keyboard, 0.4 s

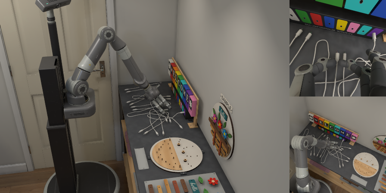R 124 1253 2028, 60 80 8, 26 -10 -96, 3, tips 0 -16 159, 30 94 177, 0 11 161, -30 97 176. Base. Camera 2144, 0 50 86, 100 1 0

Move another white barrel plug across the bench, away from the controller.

> a25 r23 s12 k1 e15 x3 thumb 0 5 -4 middle 0 -9 -6 ring 0 -1 0
